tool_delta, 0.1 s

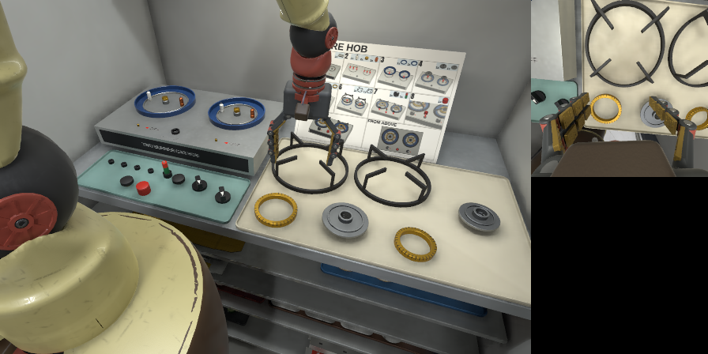R 79 450 583, -1 100 0, 98 1 -19, 115. Base. Camera 1381, -1 66 75, 100 1 0

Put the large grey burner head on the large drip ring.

R461554509499500502499 B500500500
